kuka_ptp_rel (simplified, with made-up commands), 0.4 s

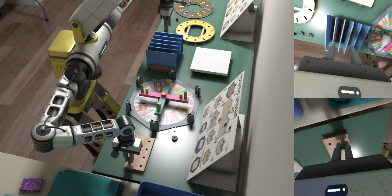R joints 68 92 -78 125 -95 81 -53, 306 -384 48, -1 -1 -100, -100 7 0, 12. L joints 120 78 -97 116 106 -107 37, 344 345 223, 0 0 -100, -7 -100 0, 41. Torso joints 349. Base. Camera 611 -1177 1227, -18 69 -70, 98 21 -5

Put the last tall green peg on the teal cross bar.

R: PTP_REL {A1 2.87, A2 -0.59, A3 4.03, A4 1.54, A5 3.64, A6 5.89, A7 1.73}
R: GRIP(0.1)
L: PTP_REL {A1 -0.03, A2 0.00, A3 -0.02, A4 -0.04, A5 -0.02, A6 0.02, A7 -0.05}
